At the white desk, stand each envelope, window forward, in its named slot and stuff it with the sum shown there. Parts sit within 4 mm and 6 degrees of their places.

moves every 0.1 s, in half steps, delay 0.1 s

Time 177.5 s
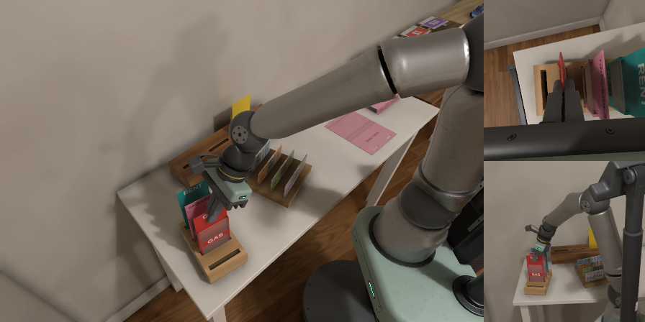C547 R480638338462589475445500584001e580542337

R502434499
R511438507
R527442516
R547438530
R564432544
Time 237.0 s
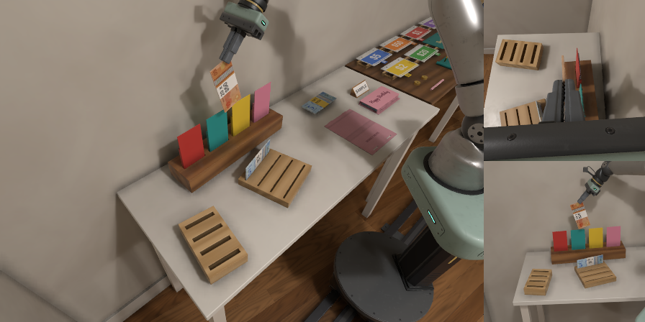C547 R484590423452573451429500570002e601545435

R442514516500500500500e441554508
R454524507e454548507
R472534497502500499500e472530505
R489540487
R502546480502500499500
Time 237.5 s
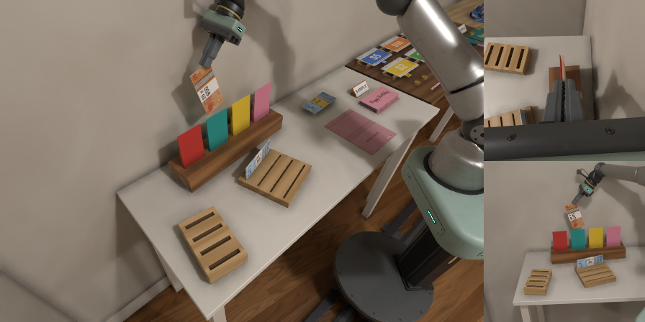C547 R474597424453574452428500570002e591555437

R509550484
R509546490498500501500
R509540501495500504500
R510532509491500510500
R513522514486500513500
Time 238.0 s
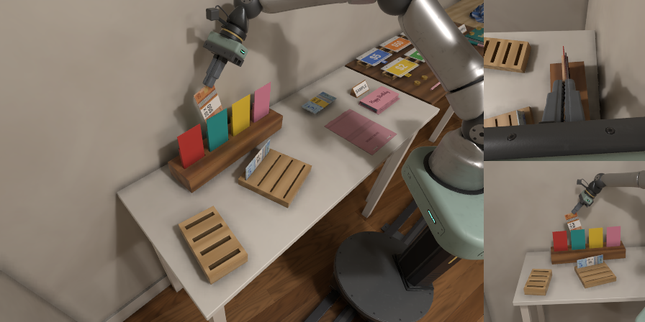C547 R476609422452572450428500570002e593557440

R519516519482500517500
R520516523481500517500
R520526521484500516500
R517542518487500513500
R510558511492500507500
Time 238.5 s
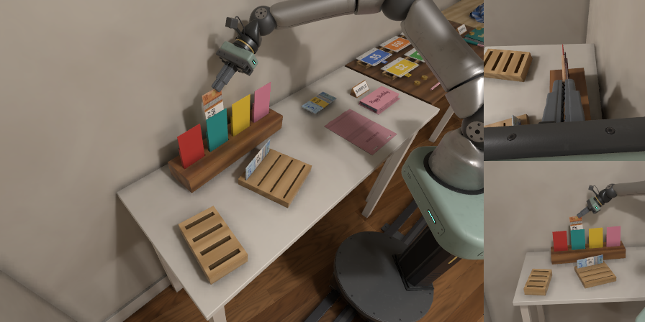C547 R481617428441554440429500570002e604567456

R505568507495500504500e500538519
R501566504
R502554499
R500532500
R500510500
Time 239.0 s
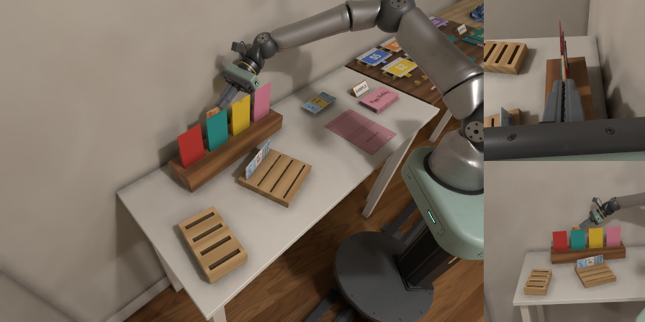C547 R482632429440552439429500570002e604576459

hold
hold
hold
R500500500500500500524
hold
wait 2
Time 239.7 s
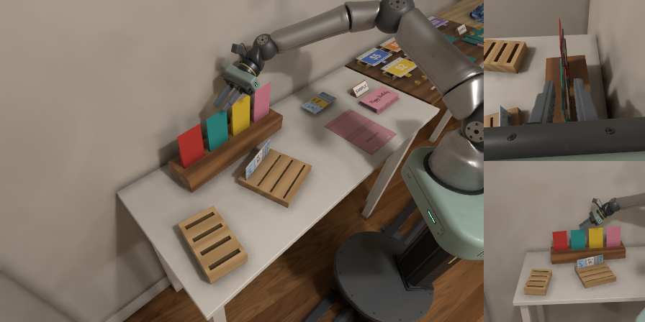C547 R482632429440552439429500570026e604576459

hold
hold
hold
R506480504
R514462510505496502500
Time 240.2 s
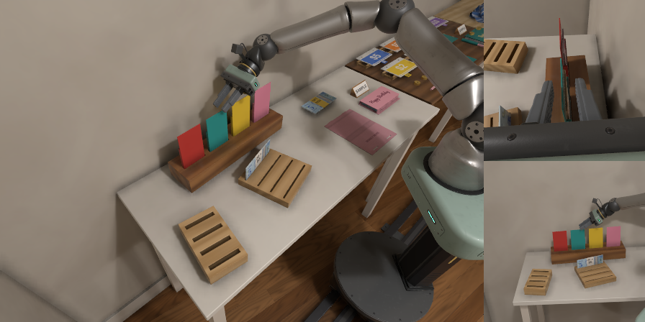C547 R482632429440552439429500570026e604576459

R527462505514488510500
R539476497526478519500
R549488489540466531500
R554500485551454537500
R552510491556448540500
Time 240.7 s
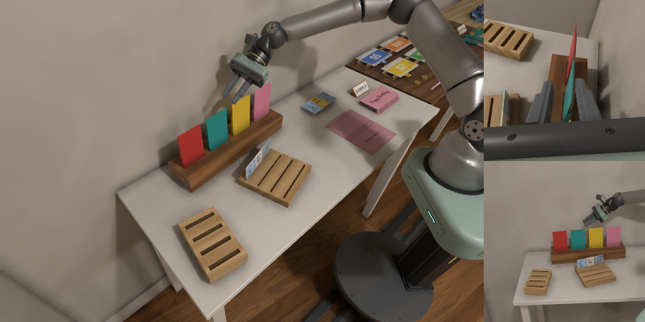C547 R490625429442555440420476555026e612570460

R545516495557444542500
R542518498554442540500
R538520500552442541500
R536524500552440539500
R536526500551438537500
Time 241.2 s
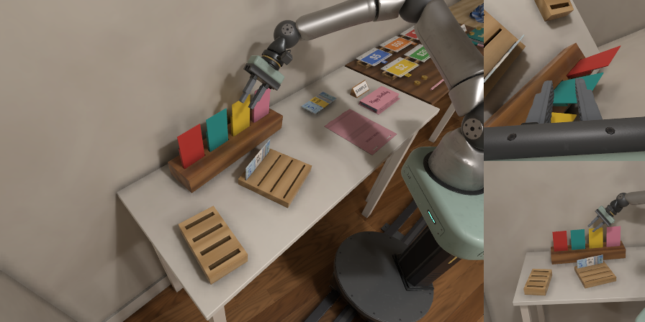C547 R504629427450566444431430479026e622572465

R536528500549436538500
R537530502547434539500
R535534503547432537500
R534536501544432536500
R534540501542432534500e511516509
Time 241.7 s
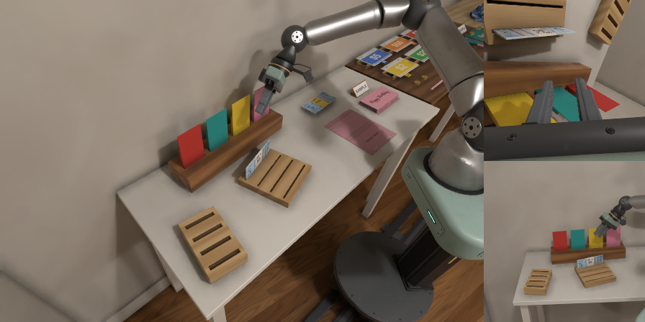C547 R514638428459575448491440421026e627580470

R532544506542430534500e504496501
R528550507542428534500e500500500
R525554510539428533500e498504501
R524554513536430530500e496502499
R519552512530436526500e491502499
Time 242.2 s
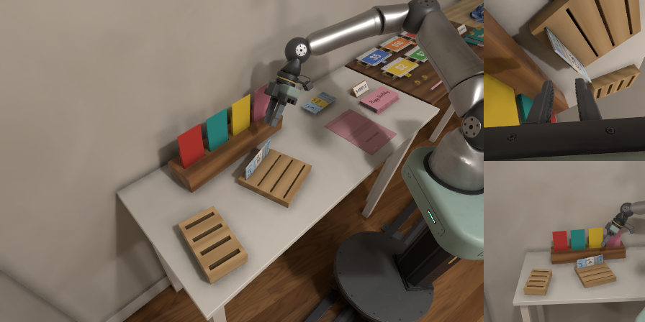C547 R522651430467582453561480423026e628581470

R514542510524450519500e491502499
R509528507515466514500e494504500
R503514503506484506500e496506501
R501504502503496501500
R500500500
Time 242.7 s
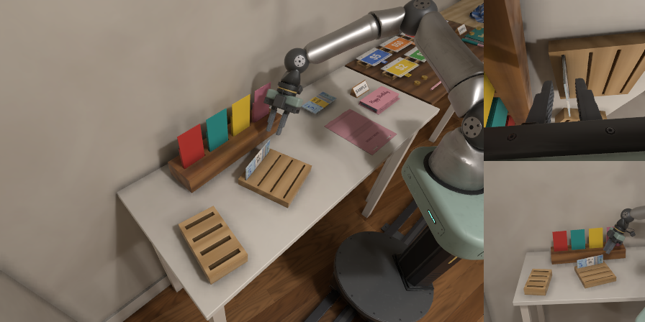C547 R524660432472585455585500447026e627582470

hold
R499502498
R495510493
R492520488e483498495
R490530484e476492491
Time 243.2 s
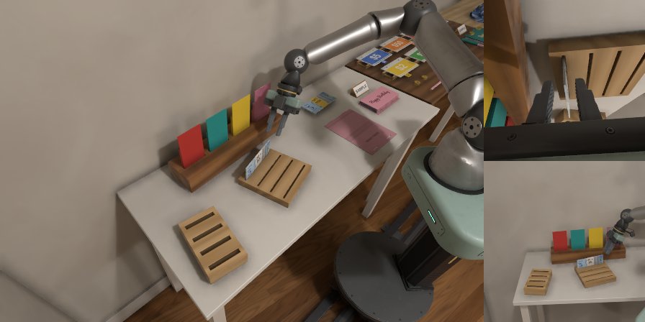C547 R524661431472585455585500447026e625582470

R490532482e474496492
R490528484500498500500
R492522490
R496510495
R499502498
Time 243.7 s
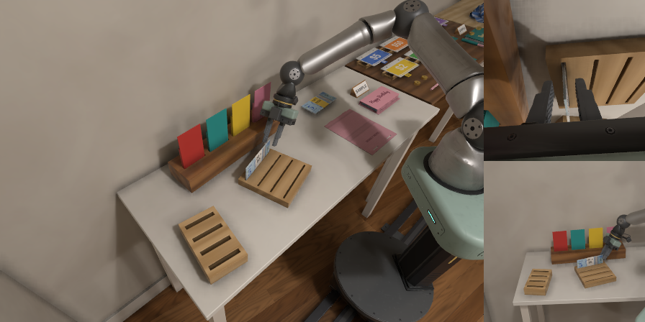C547 R522668427472585455585500448026e620583469

hold
hold
R500500500500500500474
hold
hold
hold
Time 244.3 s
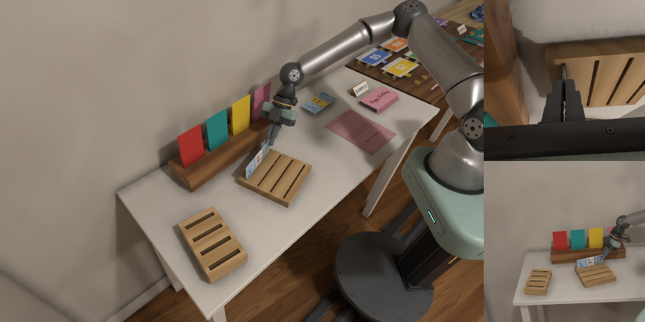C547 R522668427472585455585500448002e620583469

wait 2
R500478500
R500454500
R500436500499504498500
R501426502496510495500
R499412503490526489500
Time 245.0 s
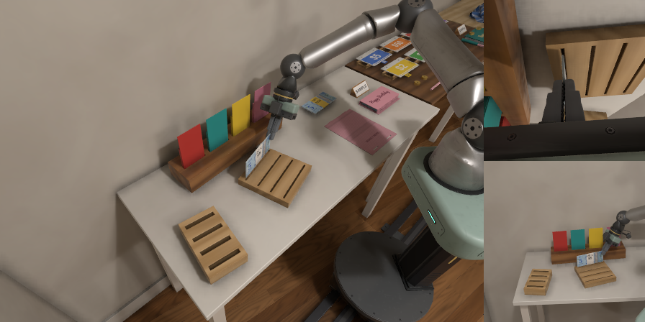C547 R521660427472585455584500446002e622578468

R497402503483544481500
R496396506478560472500
R494396506474568469500
R494400506472572467500
R496408506469572466500
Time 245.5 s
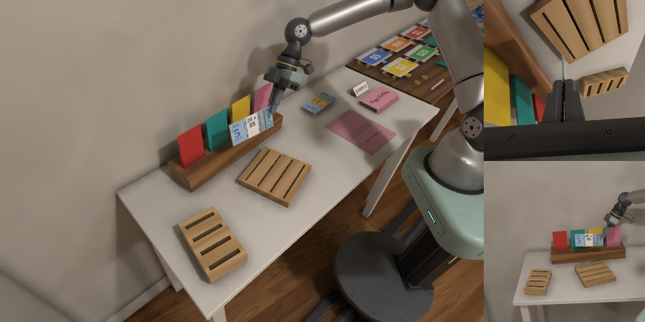C547 R520630428468583455543471415002e627556457

R496416506469572466500
R494422506469572466500
R493430509467572467500
R493438509467570465500
R493446509465570466500e494462458
